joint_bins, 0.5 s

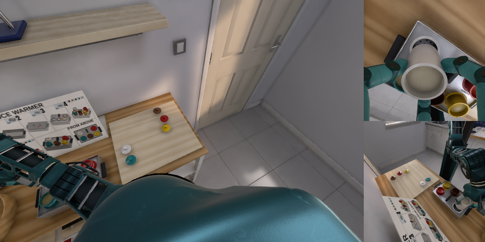R joints -43 54 58 29 -83 135, 481 455 1022, 1 1 -100, 5 -100 -1, 49, tips 0 -33 152, 29 17 152, -27 16 152. Torso joints 722. Base. Camera 95 -32 1606, 52 -26 -82, -45 -89 0

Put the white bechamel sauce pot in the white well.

128 121 109 130 149 116 59 128 128 128 128 127 128 128 128 128 128 128 128 128
